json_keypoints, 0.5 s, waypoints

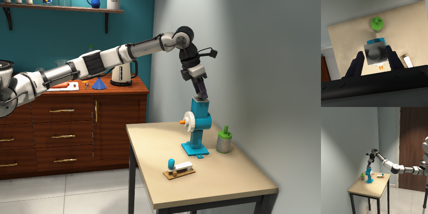R 919 -155 1087, 41 -10 -91, -24 -97 -1, 50. Base. Camera 278 -955 1417, 47 80 -37, 87 -48 7
{"arm": {"points": [869.5, -144.0, 1196.1, 927.0, -121.3, 1087.4, 910.1, -189.6, 1087.0]}, "base": [0.0, 0.0, 0.000]}

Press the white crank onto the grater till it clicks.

{"arm": {"points": [831.6, -177.5, 1210.1, 873.4, -149.0, 1094.8, 860.4, -224.2, 1096.8]}, "base": [0.1, 0.0, 0.000]}
